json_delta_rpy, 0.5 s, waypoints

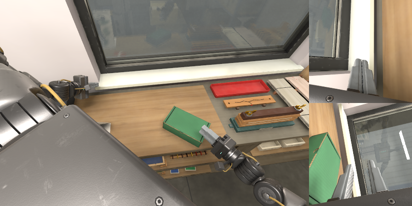R 473 59 180, 24 97 0, 0 0 100, 26. L 362 653 185, 83 16 -54, -49 -25 -83, 0. Base. Head 38 52. Camera 110 47 744, 49 38 -78, 61 -79 0

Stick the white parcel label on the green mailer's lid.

{"right": {"position": {"x": 0.1, "y": -0.3, "z": 0.3}}, "left": {"position": {"x": 44.2, "y": -162.8, "z": 45.5}, "rotation": {"roll": 2.0, "pitch": 3.8, "yaw": -35.8}}}
